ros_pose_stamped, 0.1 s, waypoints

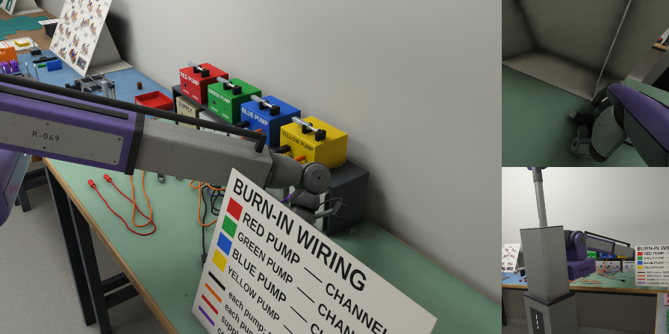R 668 -173 802, 17 -37 -91, -91 -42 0, 9, tips 17 28 104, 18 67 105, 6 36 87, -9 31 79, -18 32 70. Base. Camera 443 -879 1530, 16 84 -51, 98 -19 -1
pose: {position: {x: 0.6678, y: -0.1729, z: 0.8022}, orientation: {x: 0.825, y: -0.526, z: 0.174, w: 0.112}}
gripper: {position: 0.0089}
thumb: {thumb_x: 0.0174, thumb_y: 0.0278, thumb_z: 0.1038}
index: {index_x: 0.0176, index_y: 0.0675, index_z: 0.1048}
middle: {middle_x: 0.0064, middle_y: 0.0360, middle_z: 0.0867}
ring: {ring_x: -0.0085, ring_y: 0.0314, ring_z: 0.0785}
little: {little_x: -0.0183, little_y: 0.0322, little_z: 0.0703}
base: {forward: 0.0000, left: 0.0000, turn_left: 0.000}

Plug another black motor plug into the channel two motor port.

pose: {position: {x: 0.6692, y: -0.1730, z: 0.7936}, orientation: {x: 0.825, y: -0.525, z: 0.175, w: 0.112}}
gripper: {position: 0.0077}
thumb: {thumb_x: 0.0180, thumb_y: 0.0278, thumb_z: 0.1039}
index: {index_x: 0.0179, index_y: 0.0674, index_z: 0.1047}
middle: {middle_x: 0.0064, middle_y: 0.0362, middle_z: 0.0868}
ring: {ring_x: -0.0085, ring_y: 0.0313, ring_z: 0.0784}
little: {little_x: -0.0175, little_y: 0.0322, little_z: 0.0700}
base: {forward: -0.0001, left: -0.0001, turn_left: 0.000}
